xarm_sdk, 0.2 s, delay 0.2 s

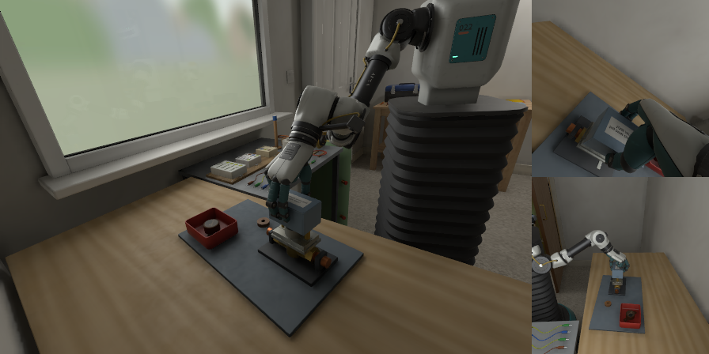R 526 -421 141, 1 0 -100, 87 -49 1, 54, tips 15 9 125, 24 77 126, 6 78 125, -10 43 56, -22 42 51. Base. Camera 962 -325 412, -87 -30 -40, -29 95 -8
arm.set_servo_cartesian([525.9, -420.7, 140.5, 179.7, -0.2, 60.9])
arm.set_gripper_position(476)
arm.move_thumb(14.7, 8.8, 124.7)
arm.move_index(23.5, 77.4, 125.6)
arm.move_middle(6.0, 77.7, 125.1)
arm.move_ring(-10.0, 43.1, 55.8)
arm.move_little(-22.0, 42.1, 50.9)
base.move(0.0, 0.0, 0.0)

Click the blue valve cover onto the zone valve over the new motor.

arm.set_servo_cartesian([526.3, -420.9, 112.1, 179.1, -0.9, 60.2])
arm.set_gripper_position(348)
arm.move_thumb(17.1, 42.9, 118.4)
arm.move_index(22.6, 60.3, 122.2)
arm.move_middle(5.5, 61.6, 120.3)
arm.move_ring(-10.3, 42.5, 56.0)
arm.move_little(-21.5, 41.6, 51.2)
base.move(0.1, -0.1, 0.0)
